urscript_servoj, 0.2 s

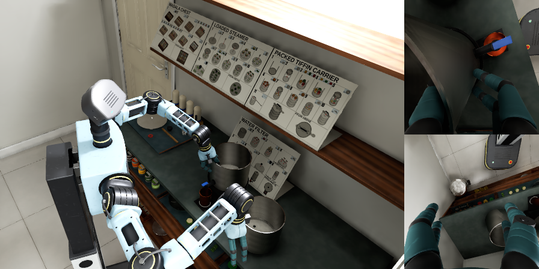R joints 153 85 -134 107 -80 107 112, 389 -427 388, 0 0 -100, 0 100 0, 112, tips 19 -66 131, 19 66 131, -19 66 131, -19 -66 131. L joints 83 35 -95 95 -109 71 -124, 541 106 194, 26 -6 -96, -96 13 -27, 4, tips 18 10 130, 19 -11 131, -19 -12 130, -19 8 130. Torso joints 840. Base. Camera 56 -949 1317, 29 73 -62, 94 -34 5
servoj([2.6696, 1.4895, -2.3339, 1.8757, -1.3954, 1.8651, 1.9508]) # right
rq_move(0) # right
set_thumb([0.019, -0.066, 0.131]) # right
set_index([0.019, 0.066, 0.131]) # right
set_middle([-0.019, 0.066, 0.131]) # right
set_ring([-0.019, -0.066, 0.131]) # right
servoj([1.4485, 0.6072, -1.6608, 1.6526, -1.8943, 1.2374, -2.1701]) # left
rq_move(246) # left
set_thumb([0.018, 0.010, 0.130]) # left
set_index([0.019, -0.011, 0.131]) # left
set_middle([-0.019, -0.012, 0.130]) # left
set_ring([-0.019, 0.008, 0.130]) # left
set_torso([0.840])
set_base([0.000, 0.000, 0.0000])

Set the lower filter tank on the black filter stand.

servoj([1.4471, 0.6109, -1.6611, 1.6575, -1.8983, 1.2330, -2.1664]) # left
rq_move(182) # left
set_thumb([0.018, 0.024, 0.131]) # left
set_index([0.019, -0.024, 0.131]) # left
set_middle([-0.019, -0.029, 0.130]) # left
set_ring([-0.019, 0.025, 0.131]) # left
set_base([0.000, 0.000, 0.0001])
